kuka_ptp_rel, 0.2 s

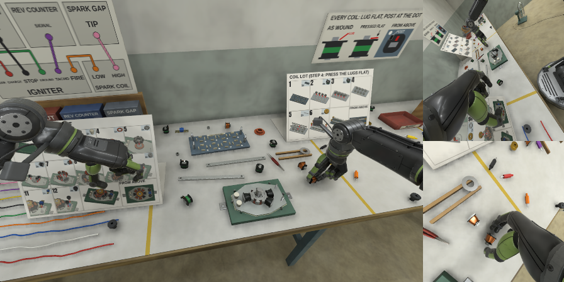R joints 80 41 -95 60 82 -74 82, 577 -325 828, -23 44 -87, 42 -76 -50, 44, tips 15 17 125, 24 76 126, 6 76 125, -10 40 66, -21 39 59. L joints 31 66 -11 123 100 -86 -25, 360 255 1005, -1 0 -100, -36 93 0, 37, tips 15 -11 114, 15 -83 115, 6 -43 74, -10 -40 66, -21 -39 60. Torso joints 408. Base. Head 6 41. Camera 107 9 1384, 75 7 -66, 10 -100 0

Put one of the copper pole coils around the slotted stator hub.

R: PTP_REL {A1 -0.26, A2 -0.28, A3 0.03, A4 -0.56, A5 0.00, A6 0.22, A7 -0.25}
R: GRIP(44.4)
L: PTP_REL {A1 0.11, A2 -0.08, A3 -0.11, A4 -0.09, A5 -0.05, A6 -0.05, A7 -0.02}
L: GRIP(37.6)
